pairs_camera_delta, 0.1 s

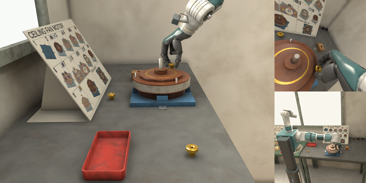R 132 -107 963, 4 94 34, -68 -22 70, 21, tips 15 27 125, 23 64 125, 6 63 125, -10 41 66, -22 39 59. Base. Camera 332, -4 -94 -34

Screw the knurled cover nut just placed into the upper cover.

position x=+0 y=+1 z=+1 rotation rx=+0.2 ry=+7.5 rz=+2.7 grip=-1 thumb thumb_x=+0 thumb_y=-1 thumb_z=+0 index index_x=+0 index_y=-4 index_z=+0 middle middle_x=+0 middle_y=+1 middle_z=+0 ring ring_x=+0 ring_y=+0 ring_z=+0 little little_x=+0 little_y=+0 little_z=+0 | base forward=+0 left=+0 turn_left=+0.0
